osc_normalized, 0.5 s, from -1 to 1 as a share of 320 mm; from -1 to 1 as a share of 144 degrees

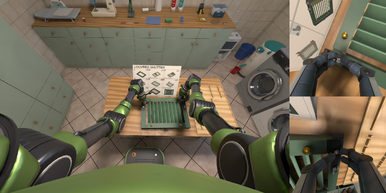R 581 -350 66, -15 -24 -96, 21 -95 21, 11, tips 0 -15 145, 12 14 147, -12 13 146. L 577 16 68, 26 -12 -96, -92 -33 -21, 12, tips 0 15 146, 12 -13 147, -12 -14 147. Base. Camera 101 0 965, 49 1 -87, 2 -100 0

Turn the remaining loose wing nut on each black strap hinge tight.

[0.009, 0.011, 0.000, 0.000, 0.000, -0.413, 0.83, 0.000, 0.000, 0.000, 0.000, 0.000, 0.000, 0.000, 0.000, 0.000, -0.013, 0.008, -0.002, 0.001, 0.001, -0.414, 0.85, 0.000, -0.003, 0.001, 0.000, 0.000, 0.000, 0.000, 0.000, 0.000, 0.000, 0.000, 0.000]
